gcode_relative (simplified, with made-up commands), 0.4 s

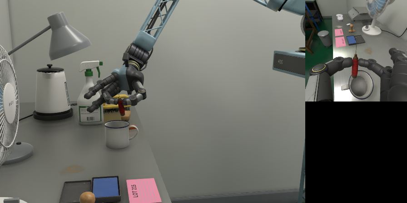R 802 78 163, 28 84 -47, 95 -31 0, 11, tips 0 -20 158, 30 100 174, 0 14 160, -30 103 172. Camera 845 1129 412, -14 -96 -23, -99 14 0

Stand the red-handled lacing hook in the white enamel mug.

G91 G1 X8.6 Y-31.9 Z-3.8 A12.8 B-4.3 C-5.7 S0.0
